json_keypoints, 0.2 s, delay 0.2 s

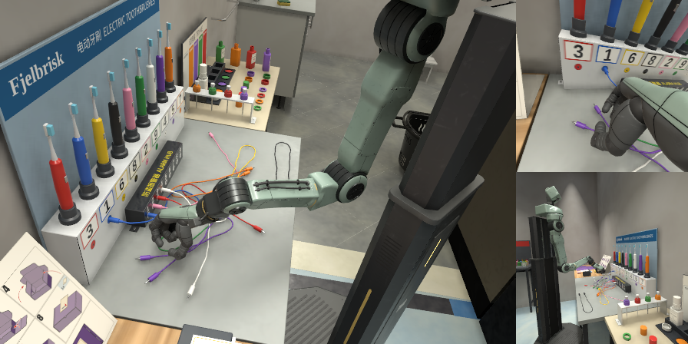R 276 502 69, -6 37 -93, 98 17 0, 12, tips 23 34 128, 23 78 131, 8 52 89, -13 48 79. Base. Camera -314 815 844, 55 -58 -60, -66 -75 11
{"arm": {"points": [283.3, 457.9, 180.9, 260.3, 499.1, 69.4, 291.6, 504.7, 69.6], "thumb": [22.6, 34.4, 128.3], "index": [23.2, 78.2, 130.6], "middle": [7.7, 52.4, 89.2], "ring": [-13.5, 48.3, 79.3]}, "base": [0.0, 0.0, 0.000]}

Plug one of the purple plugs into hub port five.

{"arm": {"points": [277.6, 496.9, 164.0, 253.7, 536.5, 52.1, 285.4, 542.4, 52.1], "thumb": [22.5, 34.3, 128.3], "index": [23.0, 77.9, 130.5], "middle": [7.5, 52.7, 88.9], "ring": [-13.5, 48.3, 79.4]}, "base": [-0.1, 0.0, 0.000]}
